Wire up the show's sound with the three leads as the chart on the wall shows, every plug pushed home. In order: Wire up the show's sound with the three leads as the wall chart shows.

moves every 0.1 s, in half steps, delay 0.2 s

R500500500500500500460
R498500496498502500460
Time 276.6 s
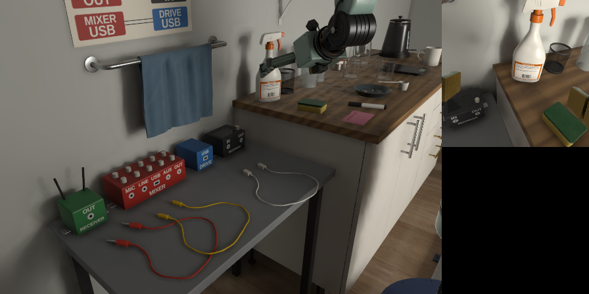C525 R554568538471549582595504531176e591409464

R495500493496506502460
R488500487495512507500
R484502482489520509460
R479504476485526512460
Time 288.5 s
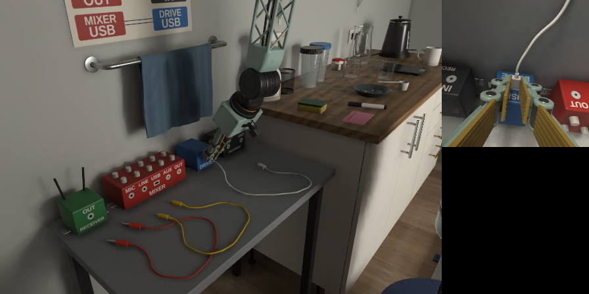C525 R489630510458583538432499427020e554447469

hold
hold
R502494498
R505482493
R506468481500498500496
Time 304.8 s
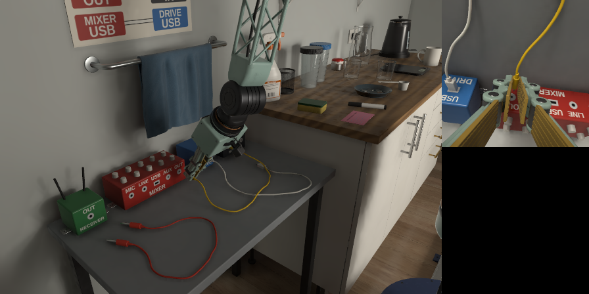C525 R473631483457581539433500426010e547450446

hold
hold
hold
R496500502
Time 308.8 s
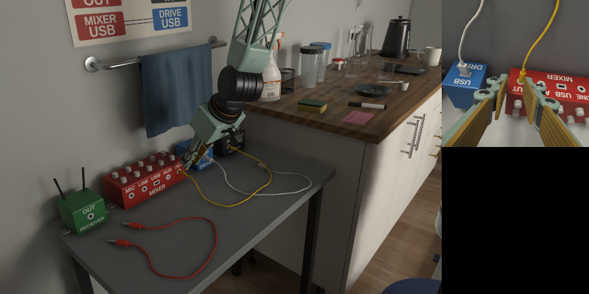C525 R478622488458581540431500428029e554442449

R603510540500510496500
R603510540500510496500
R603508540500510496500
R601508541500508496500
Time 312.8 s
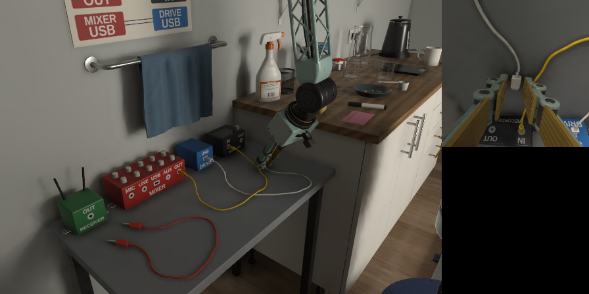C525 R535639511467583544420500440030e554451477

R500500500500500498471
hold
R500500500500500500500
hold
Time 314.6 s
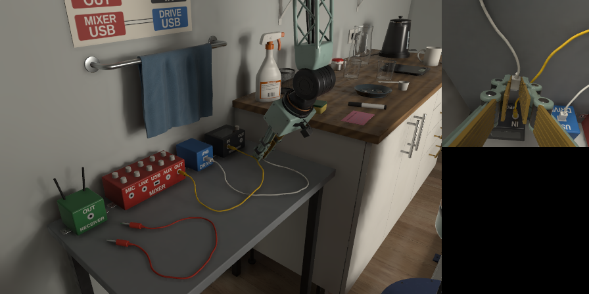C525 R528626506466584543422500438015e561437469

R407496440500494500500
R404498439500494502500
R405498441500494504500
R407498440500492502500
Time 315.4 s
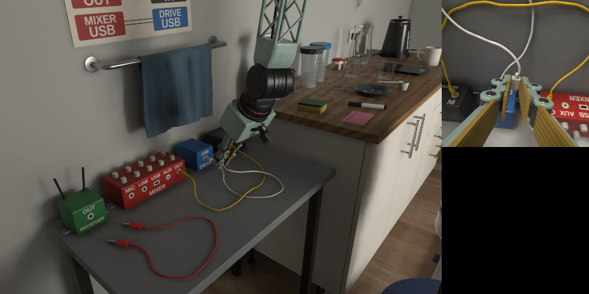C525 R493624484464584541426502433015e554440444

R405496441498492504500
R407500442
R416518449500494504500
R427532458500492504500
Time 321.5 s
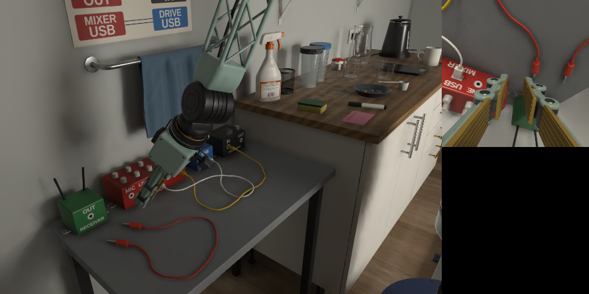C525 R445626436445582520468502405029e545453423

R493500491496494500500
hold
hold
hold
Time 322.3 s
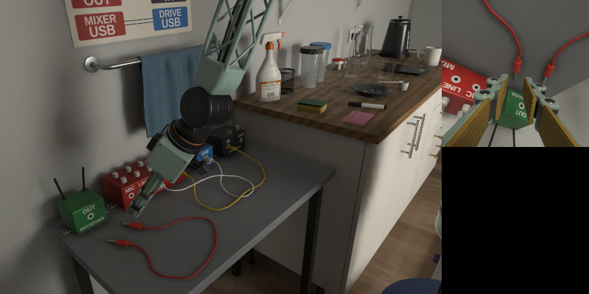C525 R443626433444582515474500404029e545453423

hold
hold
R498508500
R498516500
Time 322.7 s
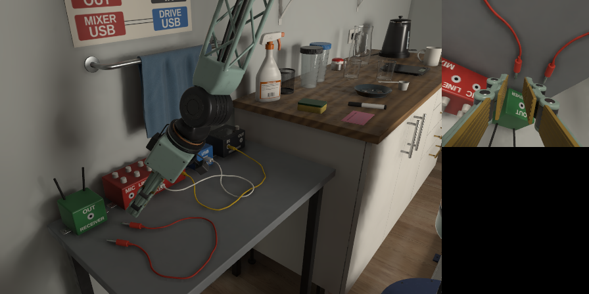C525 R443626433444582515474500404029e545453424

R496532498
R494542499500500502500
R494546501
R498540500
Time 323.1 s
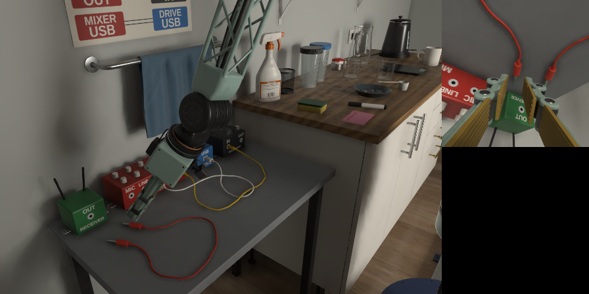C525 R442632433444582515473500404029e542458423

R500528500
R498520500
R500510500
hold
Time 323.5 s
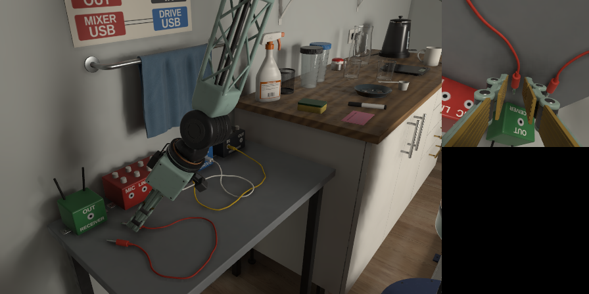C525 R442639433444581516473500404029e539463423

hold
R500500500500500500471
hold
hold
hold
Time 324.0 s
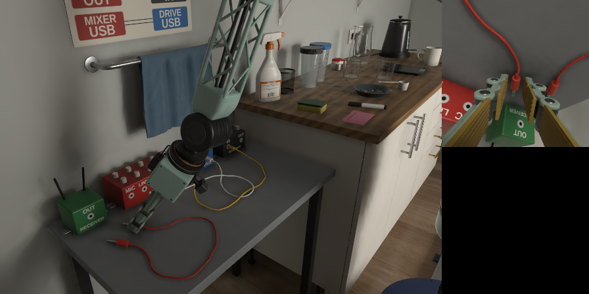C525 R442639433444581516474500404025e539464423

hold
hold
hold
hold
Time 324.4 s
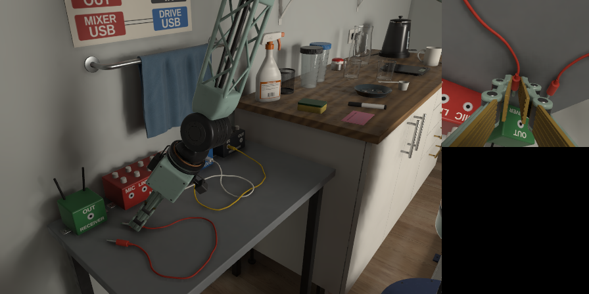C525 R442639433444581516474500404013e539464423

R500492500500506500500
R500484502500512500500
R503476508502522500500
R506472513502530500500
R508474517502534500500
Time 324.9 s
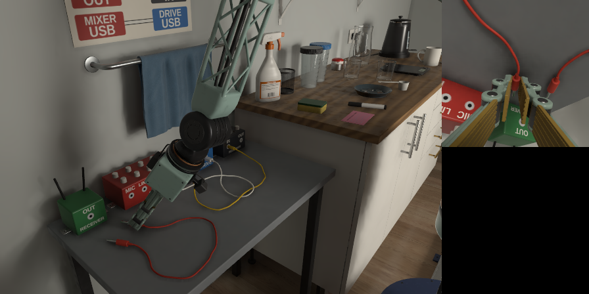C525 R442637434445581519466499406013e540462421

R513478523502534500500
R516488530502534498500
R518492536502534500500
R512496535502530500500
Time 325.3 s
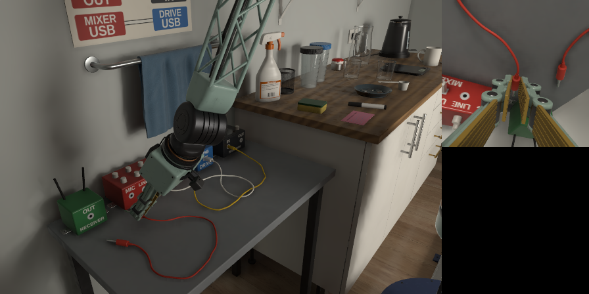C525 R444632438450581530448499415013e542460418

R505496530504524500500
R497498525504514498500
R490500519
R489500513500502500500
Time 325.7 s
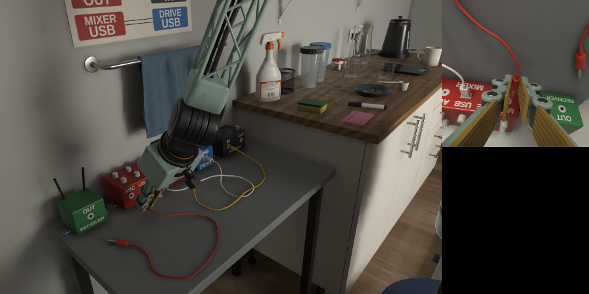C525 R445631444457581539433500426013e541461417

hold
hold
hold
hold
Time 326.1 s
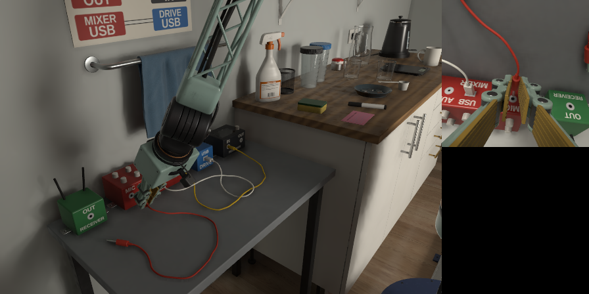C525 R444631447458581540432500427013e540461418

R498500502
R494500505
R491500507
R491498509
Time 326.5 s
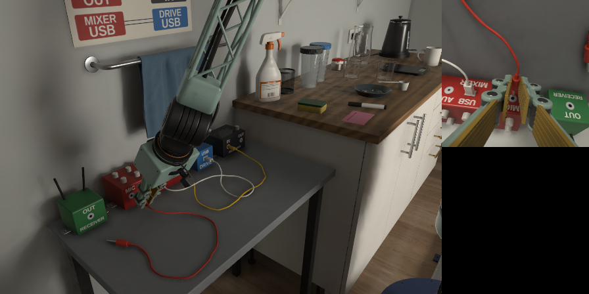C525 R443631447457581540432500427013e540462419

R493498509
R493500509
R493502507
R491502507
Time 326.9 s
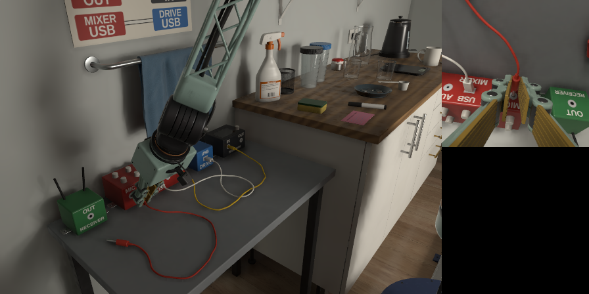C525 R442631449457581540432500427013e540462420

R491500507
R491500507
R493500507
R493500507
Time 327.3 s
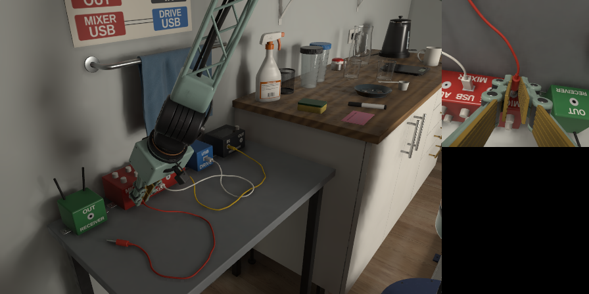C525 R440631450458581540432500427013e539463421

R491500509
R489500509
R489500509
R491500509
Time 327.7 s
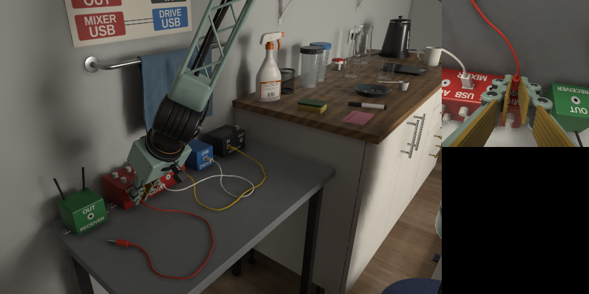C525 R439631451458581540432500427013e539464422

R487500512
R485500512
R483500514
R485500514
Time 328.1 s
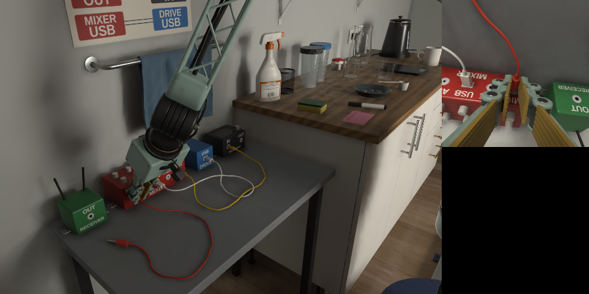C525 R438631452458582539432500427013e539464423

R487500512
R487500512
R489500511
hold
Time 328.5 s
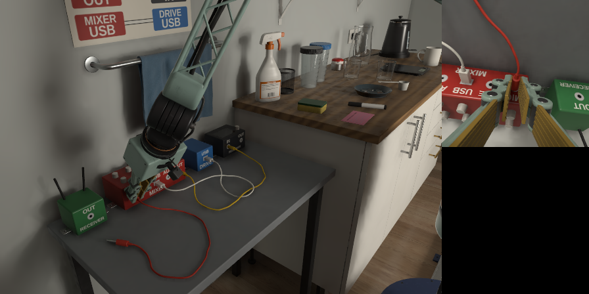C525 R436631454459582539432500427013e538465424

R491500507
R494500505
R498500502
R500498500
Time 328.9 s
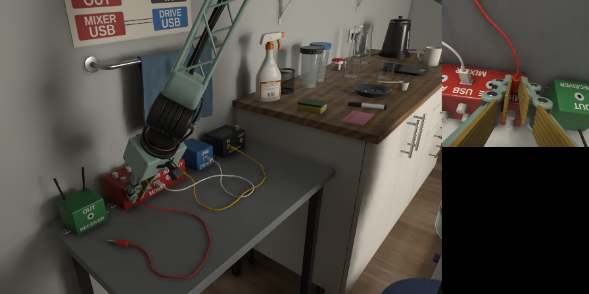C525 R436631454458582539432500427013e538465424

R502498500
hold
hold
R500498500500500498500
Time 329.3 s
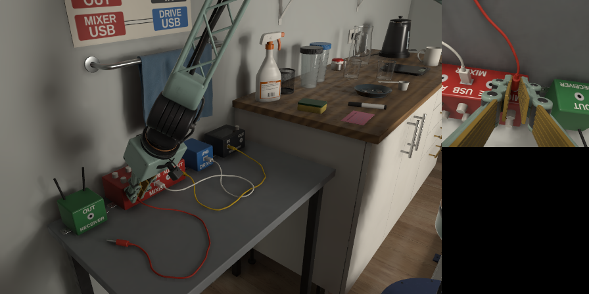C525 R436631454457581540432500427013e538465424

hold
hold
hold
hold
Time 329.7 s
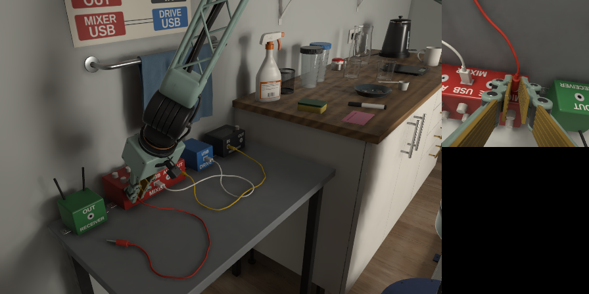C525 R436631453457581540432500427013e538465424

hold
hold
hold
R500500500500500498515
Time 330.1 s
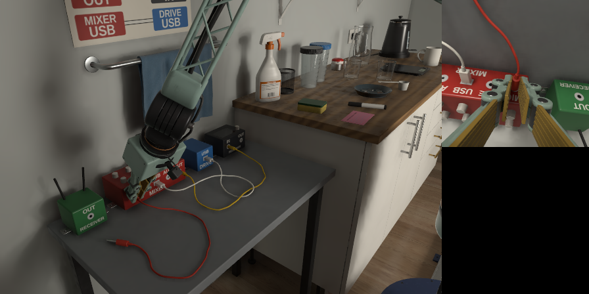C525 R436631453457581540432500427013e538465424

hold
R500500500500500502500
hold
R502492498500500502500
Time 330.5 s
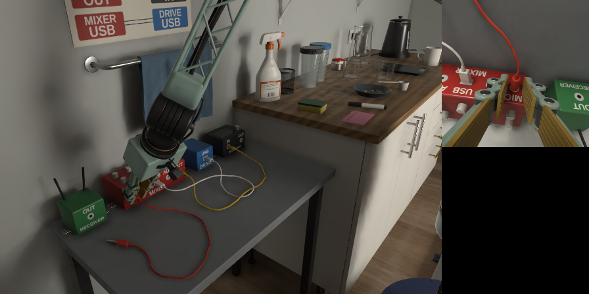C525 R436631453458582539432500427028e538465424

R507484495502498502500
R510470485502496502500
R512460468500494500500
R510464447500486500500
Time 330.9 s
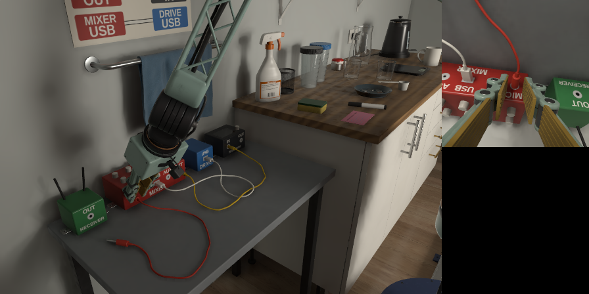C525 R438628452457581540433500426028e540462423

R507482423500472500500
R501504407500464500500
R501512401500460500500
R501512403500460498500
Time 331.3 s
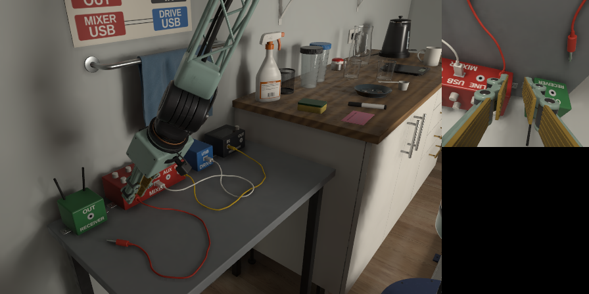C525 R439624438450581532446500416028e544456417

R500512409498462498500
R499510426498470498500
R500508448498478500500
R499504472496488500500
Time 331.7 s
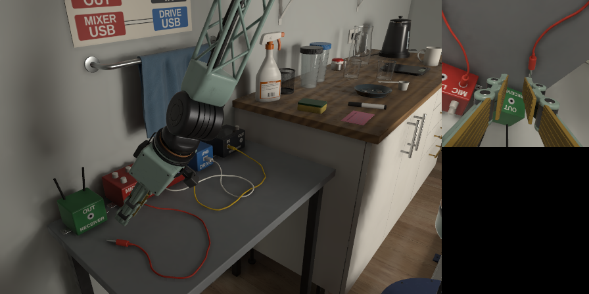C525 R439626420445581520468502405028e545455412

R497502490496494500500
hold
hold
hold
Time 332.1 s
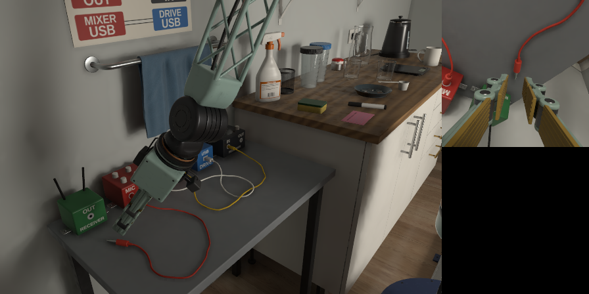C525 R439626416443581516474501403028e545455411

R498506500
R496516502
R494534503
R492544501
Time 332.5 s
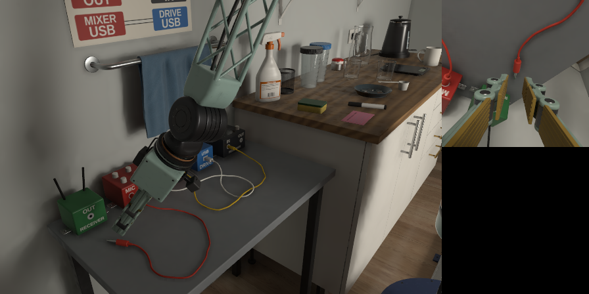C525 R438629416444581516474500403028e544457411

R494544501
R496538500500502500500
R498528500
R500522498
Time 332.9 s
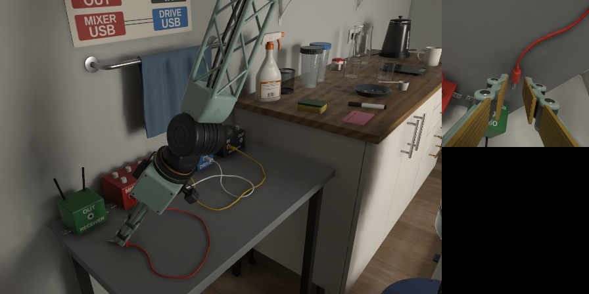C525 R437636417444581516473500404028e540464411

R500512500
hold
hold
R500500500500500500472
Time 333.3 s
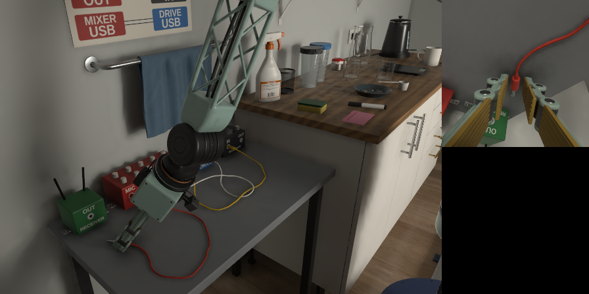C525 R437639416444581516473500404028e539466411

hold
hold
hold
hold
hold
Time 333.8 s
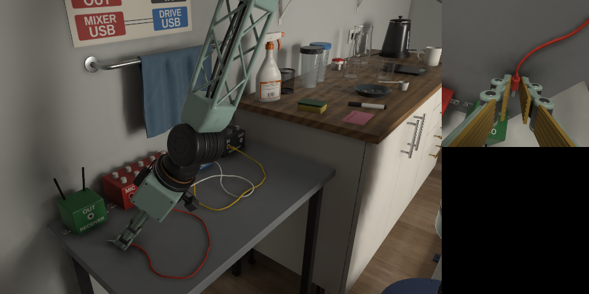C525 R437639416444581516473500404014e539466411

hold
hold
R498490502500506500500
R496482502500514500500
R492476503500520500500
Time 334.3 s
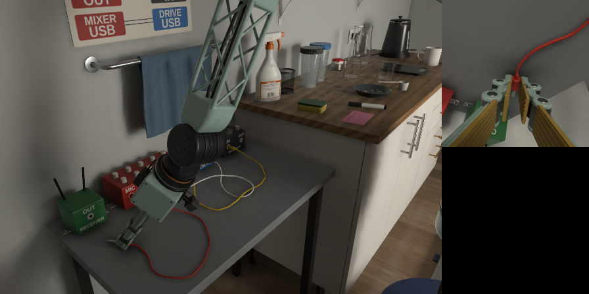C525 R437639417444581517472500404013e539466411

R488476503500526500500
R484478504502530500500
R478480505502532500500
R475486507502532500500
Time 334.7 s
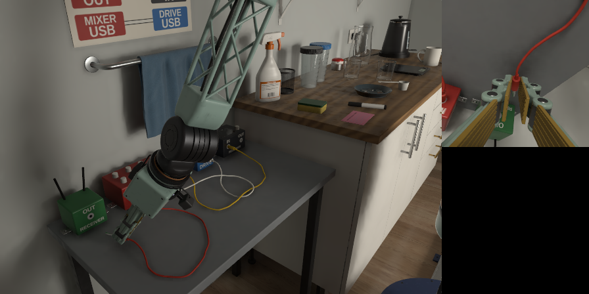C525 R435634417447581523459499409013e540465407

R467492510502532500500
R465494510502532500500
R467498512502524502500
R469498514502514502500
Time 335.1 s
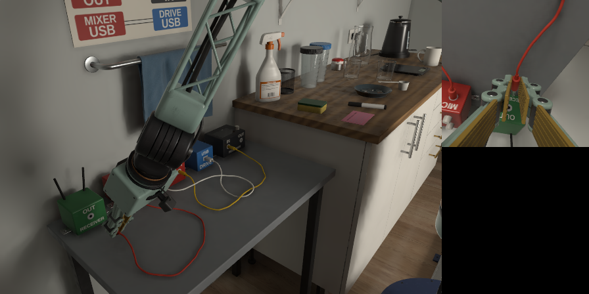C525 R429632419454582535439500421013e538470403

R472498517500506504500
R478500519
R487498512
hold
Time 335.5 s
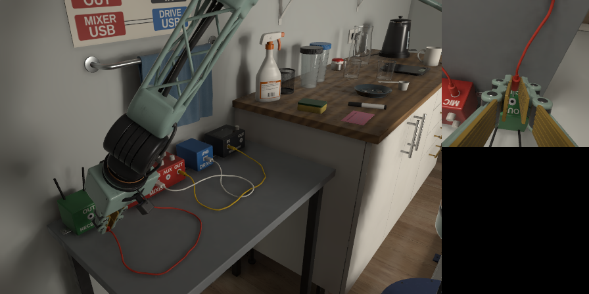C525 R423632422458582540431501427013e536475404

hold
R500500500
hold
R496500502
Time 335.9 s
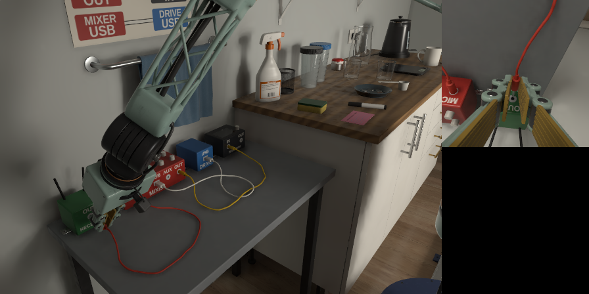C525 R422631423457581540432500427013e536475404

R493500507
R491500509
R491500509
R493500507
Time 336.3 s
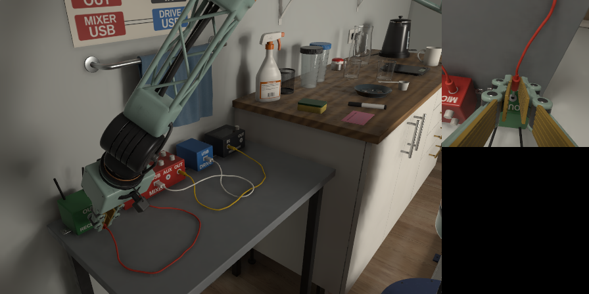C525 R421631424457581540432500427013e536475405

R493500507
R493500507
R493500507
R491500509
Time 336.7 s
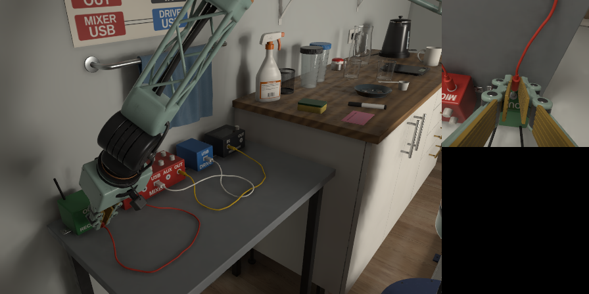C525 R420631425457581540432500427013e535476406

R491500507
R491500507
R491500507
R491500509
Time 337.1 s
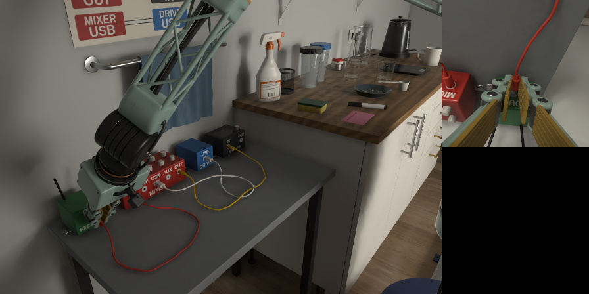C525 R418631427458581540432500427013e534477407

R489502509
R489502509
R489500509
R487500512
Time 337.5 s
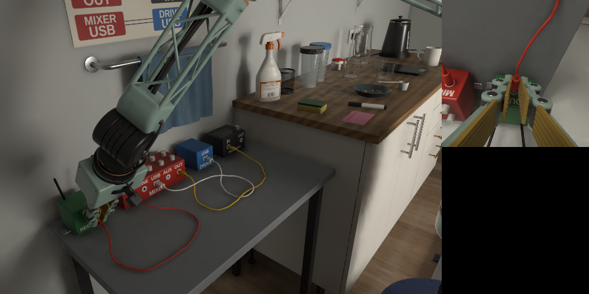C525 R417631428458582539432500427013e534478408

R485500512
R483500514
R483500514
R485500514
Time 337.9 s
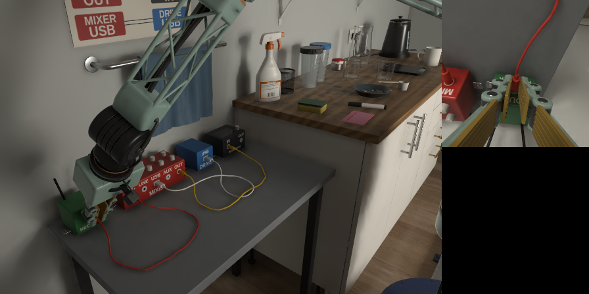C525 R415631429458582539432500427013e533479409

R487500512
hold
hold
R491500507
R494500505
